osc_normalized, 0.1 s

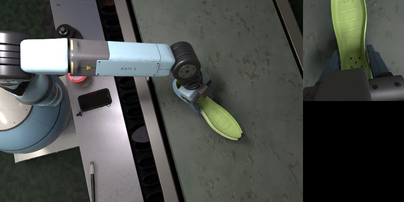R 838 -322 401, 29 -44 -85, -83 -56 0, 56. Camera 625 -441 1277, 5 19 -98, 97 -25 0

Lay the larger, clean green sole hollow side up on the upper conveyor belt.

[0.000, 0.003, -0.030, 0.000, 0.000, 0.000, -0.11]
